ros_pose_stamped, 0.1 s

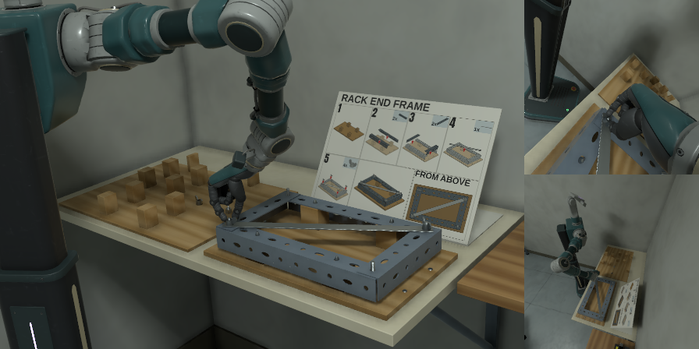R 124 -334 81, 1 5 -100, 33 94 5, 0, tips 3 35 122, 18 55 124, 6 44 72, -10 41 64, -22 40 58. Base. Camera -1122 -646 633, 92 17 -34, 15 -99 -7
pose: {position: {x: 0.1236, y: -0.3341, z: 0.0806}, orientation: {x: 0.170, y: 0.985, z: 0.026, w: 0.001}}
gripper: {position: 0.0000}
thumb: {thumb_x: 0.0031, thumb_y: 0.0354, thumb_z: 0.1218}
index: {index_x: 0.0177, index_y: 0.0550, index_z: 0.1237}
middle: {middle_x: 0.0064, middle_y: 0.0437, middle_z: 0.0723}
ring: {ring_x: -0.0097, ring_y: 0.0406, ring_z: 0.0641}
little: {little_x: -0.0216, little_y: 0.0395, little_z: 0.0577}
base: {forward: 0.0000, left: 0.0000, turn_left: 0.000}

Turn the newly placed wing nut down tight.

pose: {position: {x: 0.1269, y: -0.3362, z: 0.0781}, orientation: {x: -0.017, y: 0.999, z: 0.027, w: -0.003}}
gripper: {position: 0.0061}
thumb: {thumb_x: 0.0132, thumb_y: 0.0314, thumb_z: 0.1238}
index: {index_x: 0.0157, index_y: 0.0630, index_z: 0.1257}
middle: {middle_x: 0.0065, middle_y: 0.0437, middle_z: 0.0724}
ring: {ring_x: -0.0097, ring_y: 0.0406, ring_z: 0.0651}
little: {little_x: -0.0206, little_y: 0.0395, little_z: 0.0587}
base: {forward: 0.0000, left: 0.0001, turn_left: 0.000}
